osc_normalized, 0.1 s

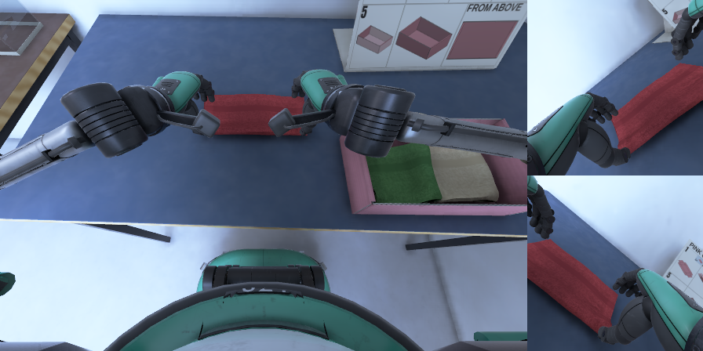R 472 -80 55, 29 9 -95, 95 13 30, 70, tips 15 4 124, 21 89 126, 4 89 125, -13 90 122, -28 92 108. L 468 125 53, 27 -9 -96, -95 14 -28, 60, tips 15 -10 124, 21 -84 126, 4 -84 125, -13 -85 122, -28 -87 109. Base. Head 0 52. Camera 175 0 387, 40 0 -91, 0 -100 0

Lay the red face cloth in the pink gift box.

[0.013, -0.002, 0.035, -0.015, 0.039, 0.041, -0.46, 0.000, 0.000, 0.000, 0.000, 0.000, 0.000, 0.000, 0.000, 0.000, 0.000, 0.000, 0.000, 0.000, 0.000, 0.000, 0.022, 0.030, 0.060, -0.002, 0.056, -0.036, -0.26, 0.000, 0.000, 0.000, 0.000, 0.000, 0.000, 0.000, 0.000, 0.000, 0.000, 0.000, 0.000, 0.000, 0.000, 0.000, 0.000, 0.000, 0.000, 0.000, 0.000]
